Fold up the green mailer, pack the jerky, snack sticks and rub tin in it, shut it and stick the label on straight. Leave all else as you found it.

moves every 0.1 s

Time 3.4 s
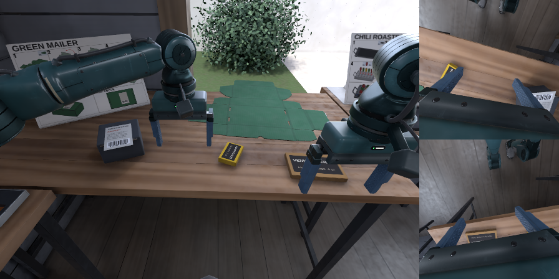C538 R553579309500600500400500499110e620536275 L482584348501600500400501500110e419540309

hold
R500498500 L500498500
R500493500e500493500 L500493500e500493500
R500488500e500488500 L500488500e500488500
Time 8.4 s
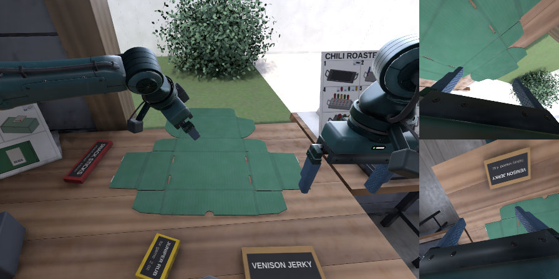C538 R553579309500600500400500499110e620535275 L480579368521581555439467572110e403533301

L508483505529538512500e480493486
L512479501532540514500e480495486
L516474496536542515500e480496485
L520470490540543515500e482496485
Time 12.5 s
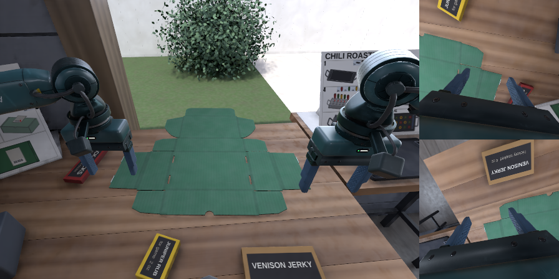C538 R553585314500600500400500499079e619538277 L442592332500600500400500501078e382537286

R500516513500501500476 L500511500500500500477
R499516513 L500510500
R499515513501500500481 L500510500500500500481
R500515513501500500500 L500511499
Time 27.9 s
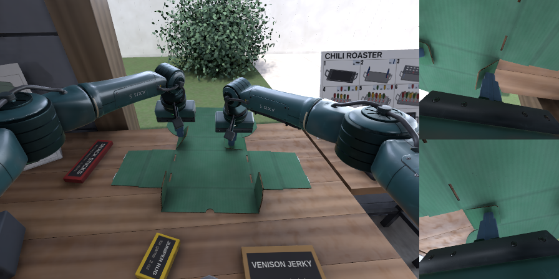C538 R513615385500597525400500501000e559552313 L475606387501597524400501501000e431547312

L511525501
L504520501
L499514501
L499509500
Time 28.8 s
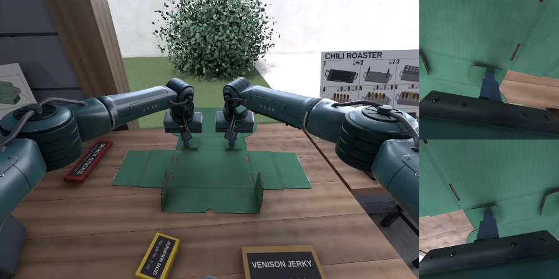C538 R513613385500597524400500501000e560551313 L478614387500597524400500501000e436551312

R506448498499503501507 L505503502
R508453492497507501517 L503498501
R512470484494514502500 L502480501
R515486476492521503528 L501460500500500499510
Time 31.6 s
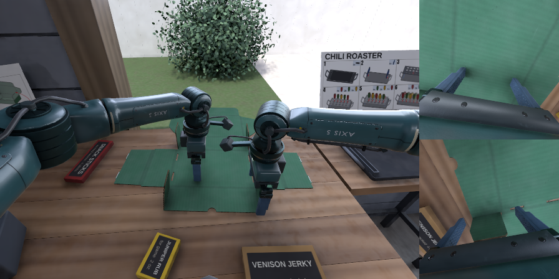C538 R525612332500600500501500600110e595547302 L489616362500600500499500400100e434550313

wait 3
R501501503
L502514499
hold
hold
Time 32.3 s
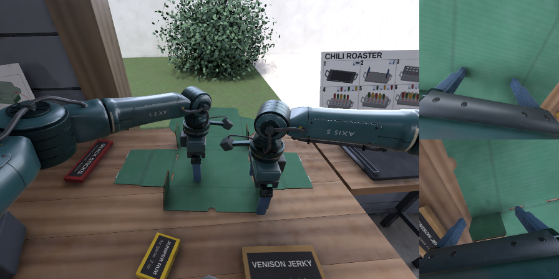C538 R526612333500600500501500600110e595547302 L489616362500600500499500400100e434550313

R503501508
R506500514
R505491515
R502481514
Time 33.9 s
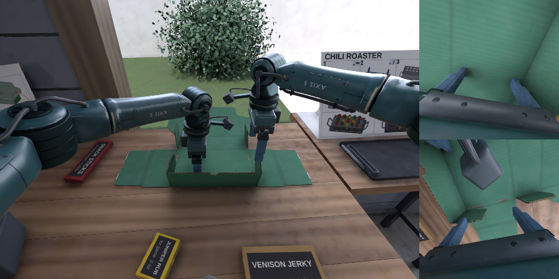C538 R528598363500600499502501600100e580541309 L490616362500600500500500400099e434550313

R501478535510500500500
R501493548513500499500
R501504555515500499500
R501509551514500499500
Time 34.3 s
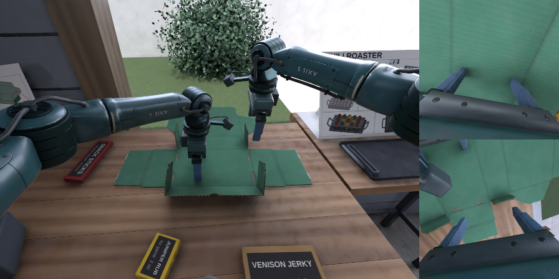C538 R528592377500599513502487599100e573539311 L490616362500600500500500400099e434550313

R501523535510500500500
R501537518505500500500
R501545507
R500543502
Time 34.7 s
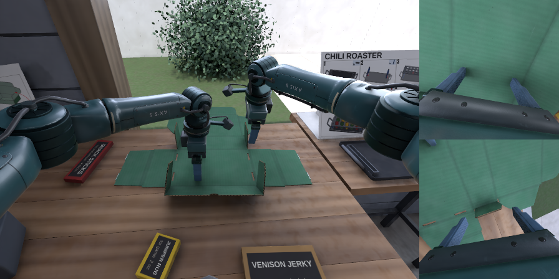C538 R528605389500597524502476597100e568547312 L489616362500600500500500400099e434550313

R500528496
R499511491
R499495488
R500487486
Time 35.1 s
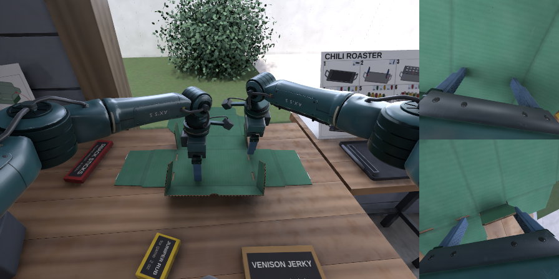C538 R528611386500597524502476597100e572549311 L490616362500600500499500400099e434550313

R500483485
R500483484500500500490
R499485483
R499488483499500500476
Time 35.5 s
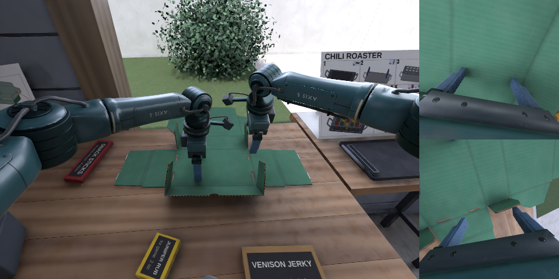C538 R528603378500597525502475597100e579544309 L490616362500600500499500400099e434550313

R499492484
R499496484499500500462
R500500483
R500504482499500500462
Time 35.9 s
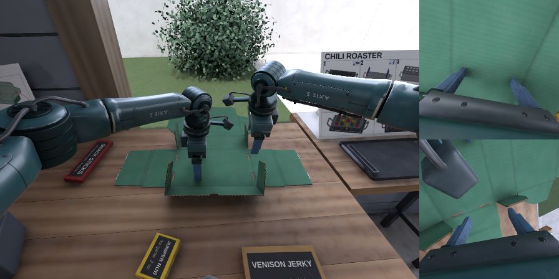C538 R528600371500597525502475597076e584542307 L490616362500600500499500400099e434550313

R500508484
R499510487500500500467
R499508494
R500504502499500500472
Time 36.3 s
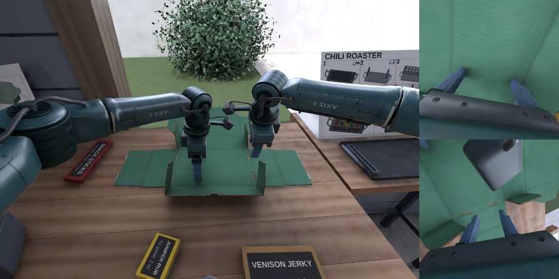C538 R527603365500597525502475597044e588543306 L490616362500600500499500400099e434550313

R500503506
R500503506
R500502505
hold
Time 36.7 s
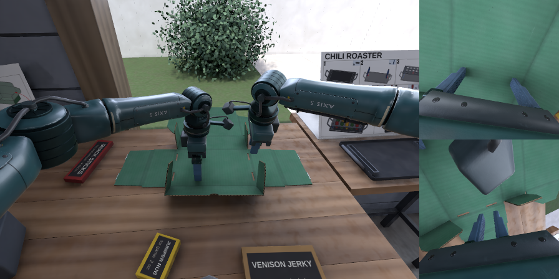C538 R527604367500597524502476597021e587543306 L490616362500600500499500400099e434550313

hold
hold
R500491505500499500514
R499480510500499500529
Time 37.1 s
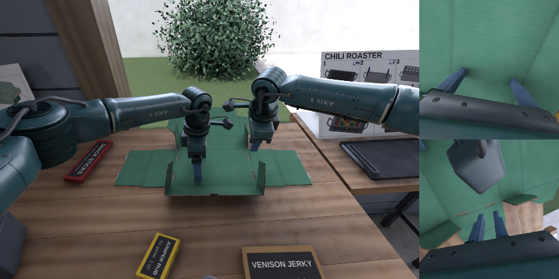C538 R527601368500597524501476597021e586543306 L490616362500600500499500400099e434550313

R499475513500499500500
R499479513500498500540
R499486518500498500540
R499494523500499500540
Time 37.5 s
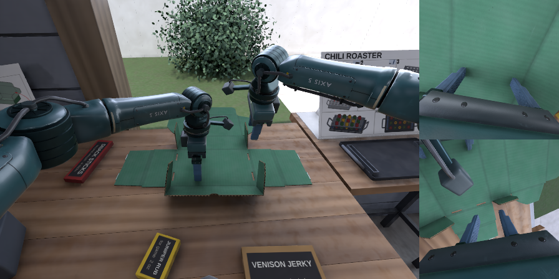C538 R527593374500597524499476597048e583539308 L490616362500600500499500400099e434550313

R499499527500500500537
R500503529500500500540
R500504530500500500534
R500507529500500500530
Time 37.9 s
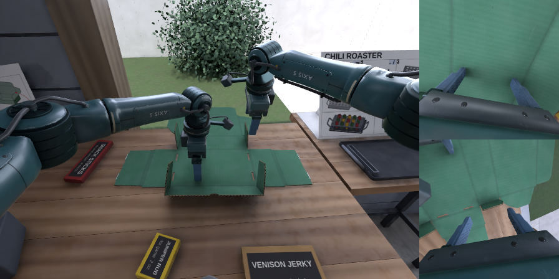C538 R526593386500597524499476597084e573541311 L490616362500600500499500400099e434550313

R499519523
R499534515
R500544508
R499544503
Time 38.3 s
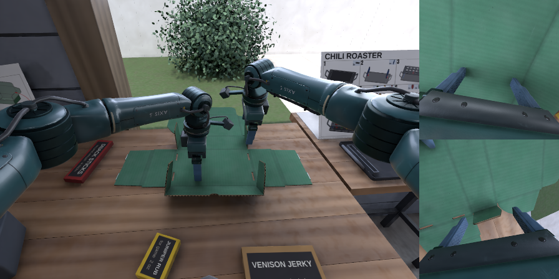C538 R526607391500597524499476597100e565547312 L490616362500600500499500400099e434550313

R500530497
R500512492
R500502494
hold
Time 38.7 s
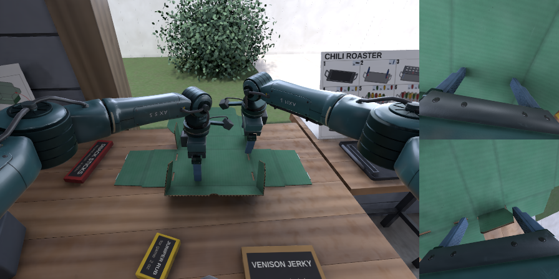C538 R526612388499597525499475597100e568550312 L489616362500600500499500400099e434550313

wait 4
R500502501
hold
hold
R500502501
hold
R500501500
R500494495
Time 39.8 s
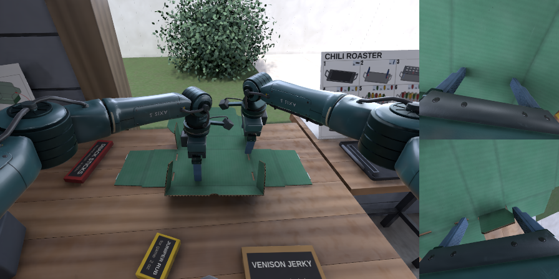C538 R526612387500597524499476597100e568550312 L490616362500600500499500400099e434550313

R500486489
R500483485
R500484483499500500490e517485495
R500485482499500500500
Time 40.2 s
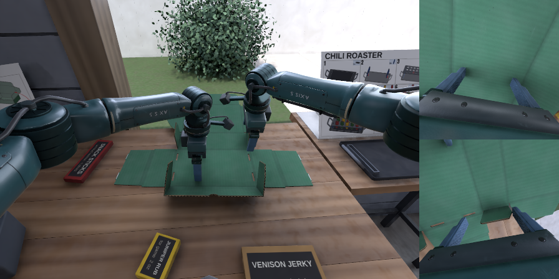C538 R526605382500597525499475597099e575545310 L490616362500600500499500400100e434550313

R500488481499500500477
R500497479
R501503478497500500479
R501508478
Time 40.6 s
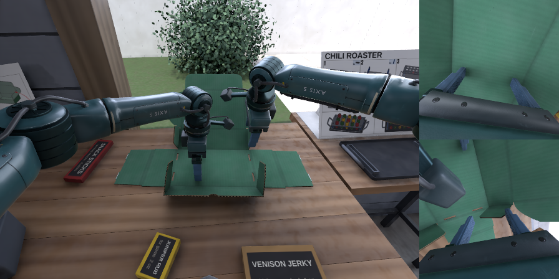C538 R526598374499596528499472596065e582541308 L490616362500600500498500400100e434550313

R501513478496500500478
R501518480
R502522483495500499479
R502522492
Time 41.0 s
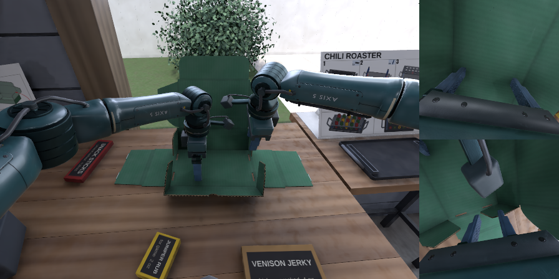C537 R526599367500596528499472596034e587540307 L490616362500600500498500400100e434550313

R502520502495500500482
R502518507
R502518508
R503519507
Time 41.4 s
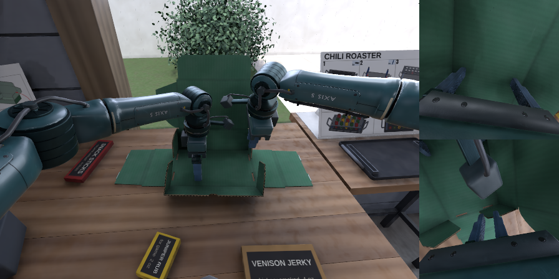C537 R526599368499596527499473596020e586541307 L490616362501600500498500400100e434550313

R503519506
hold
hold
R504518503497500499491
R504517501497500499481
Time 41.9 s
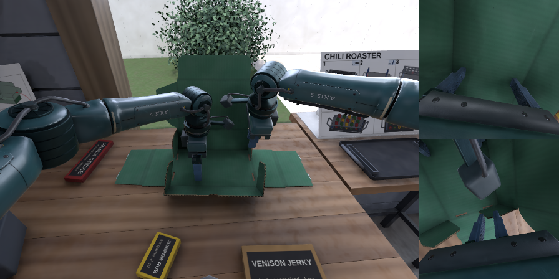C537 R526599368499596526499474596020e586541307 L490616362501600500498500400100e434550313

R504518499
R503519499
R502517501
hold
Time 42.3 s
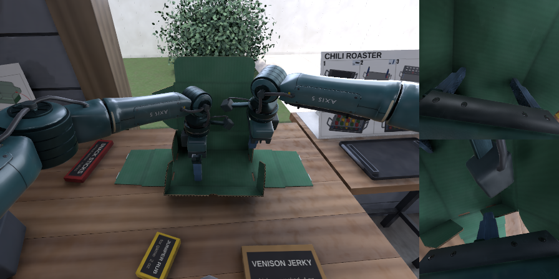C537 R526601366500597525499475597000e587541307 L490616362500600500499500400100e434550313

hold
L494506496
L487499492500500501510
L474496490
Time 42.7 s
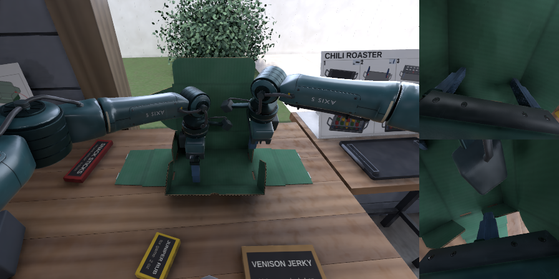C538 R526602366500597524499476597000e587541306 L488616360500600500499500400101e430549312

R501508502 L467494490500500500500
L472486483
L483478475
L492471470e475478491
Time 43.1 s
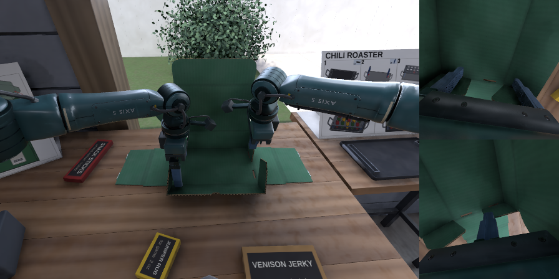C538 R527602366500597525499475597000e587541306 L477610352500600501498501400110e416545309

L495470470e481478492
L492477478e483485492
R501508500499500500500 L487486490e485494493
L490491506
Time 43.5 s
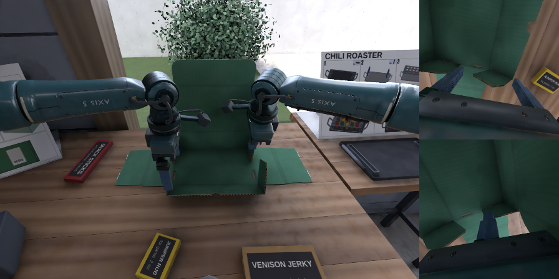C538 R526602366500597525499475597000e587542306 L473600343500600501499501400110e408539305

L497492519499500500496
L501493523
L501494522500500500493
L500499522
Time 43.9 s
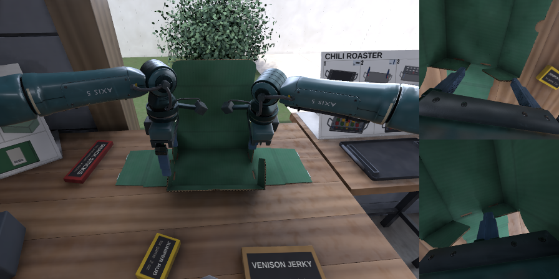C538 R526602366499597525499475597000e587542306 L472597351500600500498500400101e411539307

L500504523500500500489
L500509520
L499513516501500500490
L499516513
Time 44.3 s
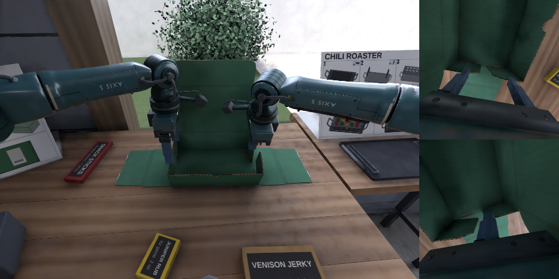C538 R526603366499597526499474597000e587542306 L472597358500600499498499400085e416540309

L499517510
L499517506501500501500
L499516502
hold
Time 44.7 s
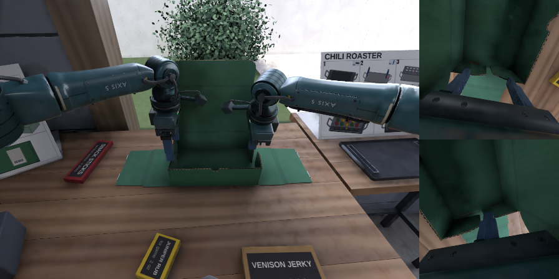C538 R526603366499597526499474597000e587542306 L472599362501600499499499400081e418541310

hold
hold
R503494505495500500515 L500515499501498501493
R507482508492498500500 L500515500501497501500
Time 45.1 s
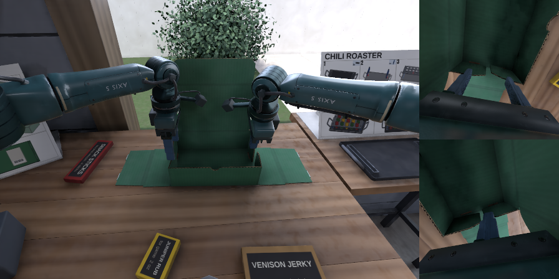C538 R527602366500597523499477597000e586542306 L472599362501600499500499400074e418541310

R513478505492490499500 L501513500
R520485498491480498500 L500513500501499501500
R526493493491474497493
R529498491491471497485
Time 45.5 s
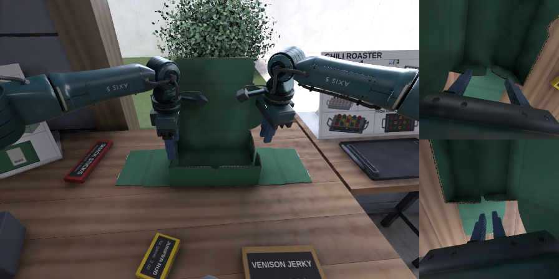C538 R536594366498600510469490595010e588539305 L472599362500600500502500400073e418541310

R530502491492469497500
R530505493493469498500
R530509496496469498500
R531512498497468498500
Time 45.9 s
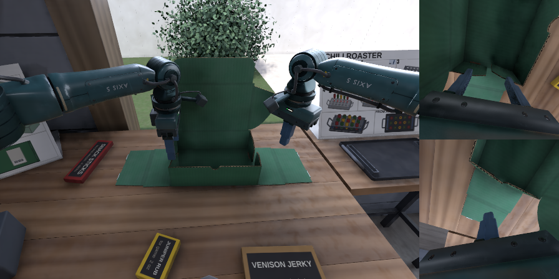C538 R549596363499600501430499572000e594541302 L472599362500600501502501400073e418541310

R531514500498468499500
R531515502499468500500
R530516503500468500500
R530517503500468500500
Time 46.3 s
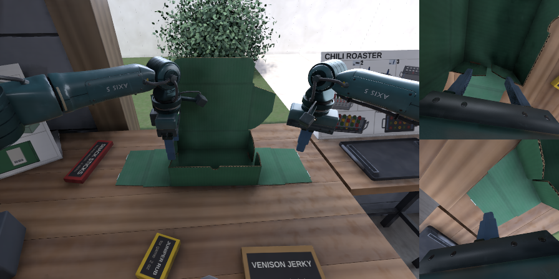C538 R562603363500600500405500532000e600544298 L472599362500600501502501400073e418541310

R531516502500468500500
R529515502500470499500
R517510502500481499500
R506504502500492500500
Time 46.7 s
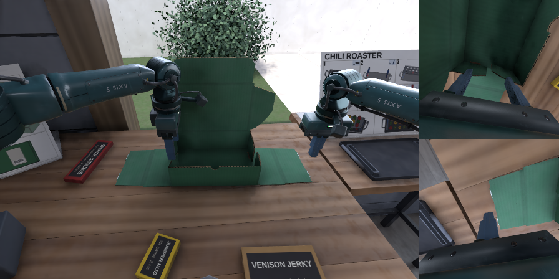C538 R572607364500600500400500498000e604547295 L472599362500600501502501400073e418541310

hold
hold
R503516501
R506529501
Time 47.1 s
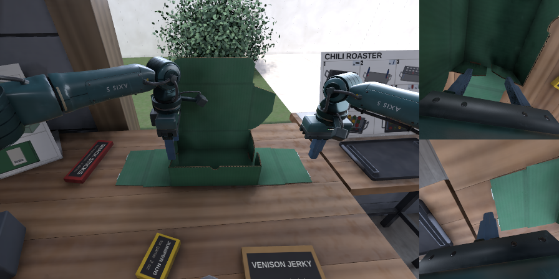C538 R573611364500600500400500498000e604548295 L472599363500600501502501400073e418541310

R505531501
R501522501
R496512501
R492504501
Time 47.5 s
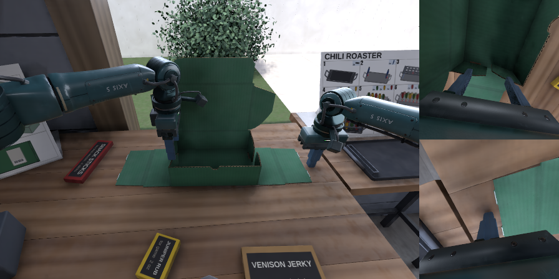C538 R573618364500600500400500498000e604551295 L472599363500600501502501400073e418541310

R489502501500500500500
R491502502
hold
R498502501
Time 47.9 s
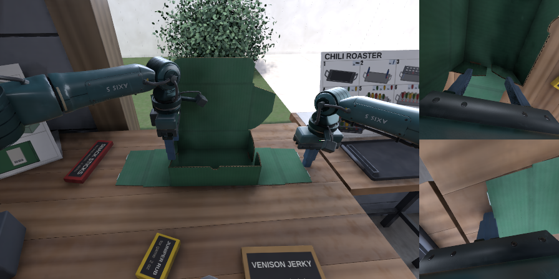C538 R570618364500600500400500498000e603551296 L472599363500600501502501400073e418541310

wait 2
R496502501
R494502501
R494502501
hold
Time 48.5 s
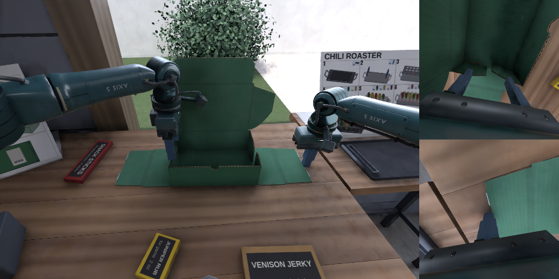C538 R569618364500600500400501498000e602551296 L472599363500600501502501400073e418541310

hold
R495494501e499493502
R494486501
R490477501
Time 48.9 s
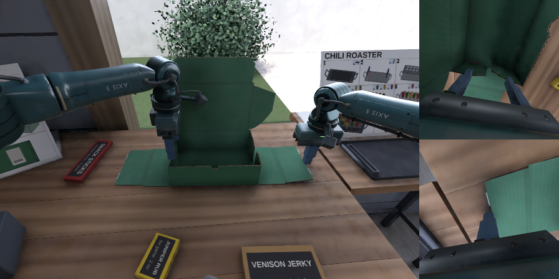C538 R569615364501600500400501498000e602549296 L472599362500600501502501400073e418541309

R486473501500500502500
R481474501500500507500
R478478501500499513500
R477483501500499515500
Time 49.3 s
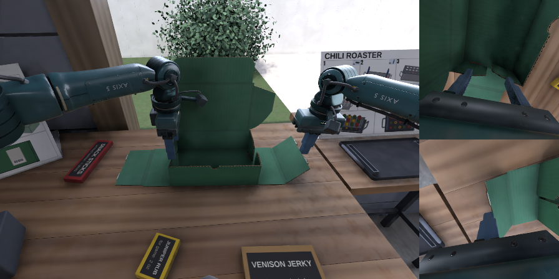C538 R564604364493600500400493498000e603546296 L472599363500600501502501400073e418541310

R477489501500500515500
R477497502500500514500
R478505502500500512500
R478511502499500508500
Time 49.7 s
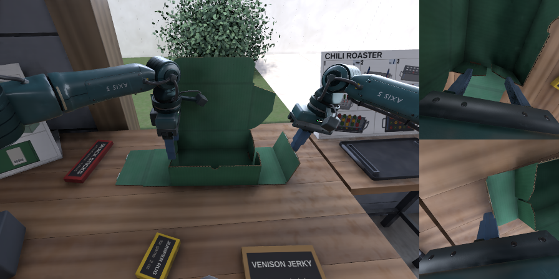C538 R555602363473596500404473498000e604548296 L472599362500600501502501400073e418541310

R481513501500500505500
R489525501500500499500
R499537501500500494500
R501534501500500491500
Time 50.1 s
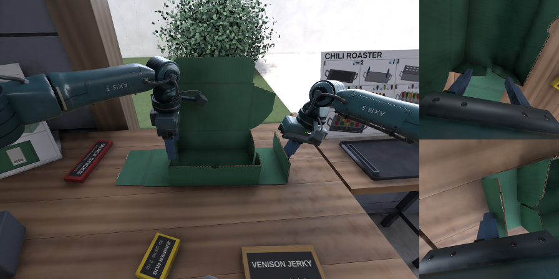C538 R551611363474597500403474498000e601552297 L472599363500600501502501400073e418541310

R499523501500500492500
R495509501500500497500
R493501501499500503500
R490494501499500508500
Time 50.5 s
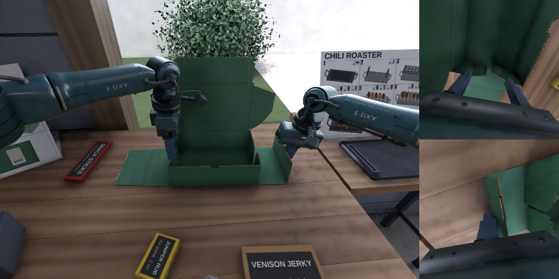C538 R551615364478598500402478499000e600553298 L472599362500600501502501400073e418541310

R488488501500499510513
R488484500500499511500
R489483500500500511527
R488481501502500510500
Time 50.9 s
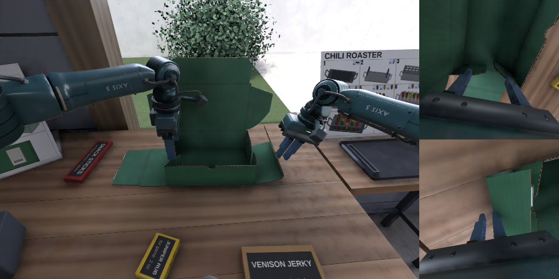C538 R548608363465594500406465499020e602553296 L472599362500600500502500400074e418541310

R485480501503501508526
R482479501505502505500
R482481501506502500521
R481486501508503497500 L499512499
